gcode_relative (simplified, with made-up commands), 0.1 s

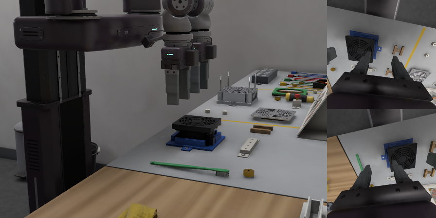R 295 -108 954, 2 0 -100, 1 100 0, 60. L 292 54 953, 3 -1 -100, 2 100 -1, 60. Base. Camera 655 -1047 1163, -38 90 -23, 92 39 0

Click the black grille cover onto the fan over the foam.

M2
